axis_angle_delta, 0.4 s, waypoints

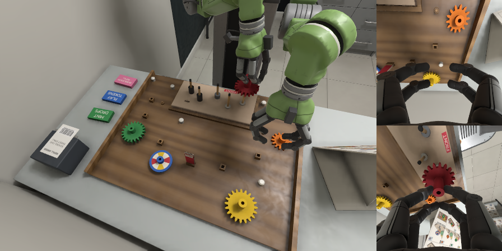R 367 121 169, 9 24 -97, -94 34 0, 16, tips 18 -17 146, 18 15 146, -18 6 143, -18 -6 143. L 555 210 142, 26 0 -97, 0 100 0, 34, tips 19 25 131, 18 -25 131, -18 -25 130, -18 25 131. Base. Camera 838 122 596, -48 -26 -84, -35 93 -9

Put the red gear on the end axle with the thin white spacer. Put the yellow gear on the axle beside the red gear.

right position: 0.1 -0.2 -0.8; gripper: 0.1; thumb: 0.0 0.8 -0.3; index: 0.0 -1.1 -0.4; middle: 0.0 -0.4 -0.1; ring: 0.0 0.4 -0.1
left position: 0.0 0.0 0.0; thumb: 0.0 0.1 0.0; index: 0.0 0.0 0.0; middle: 0.0 0.0 0.0; ring: 0.0 0.0 0.0
base: 0.0 0.0 0.0
